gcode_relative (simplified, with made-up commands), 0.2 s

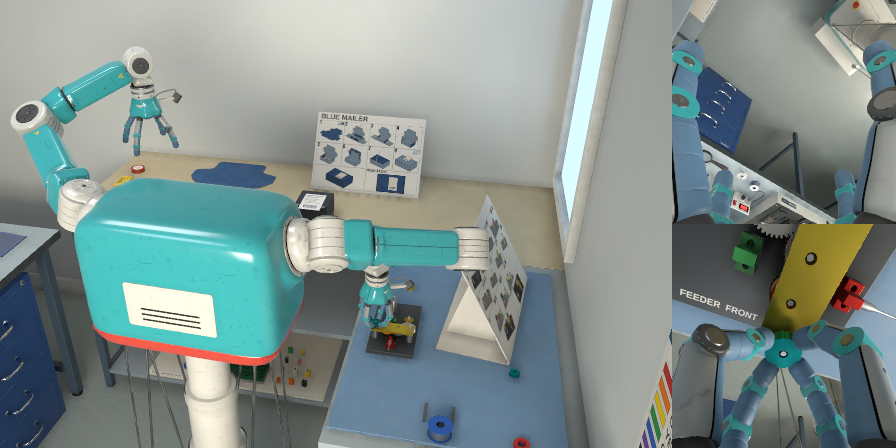R 321 -332 74, -1 1 -100, -93 37 1, 19, tips 0 -18 121, 18 0 122, 0 14 121, -15 0 122. L 416 309 485, 0 0 -100, 0 -100 0, 126, tips 0 73 123, 73 0 123, 0 -73 123, -73 0 123. Base. Camera -1081 -575 1175, 84 21 -49, 24 -97 0

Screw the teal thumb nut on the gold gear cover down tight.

T1 G91 G1 X0.0 Y0.0 Z0.0 A-0.3 B0.1 C-23.9 S4.4
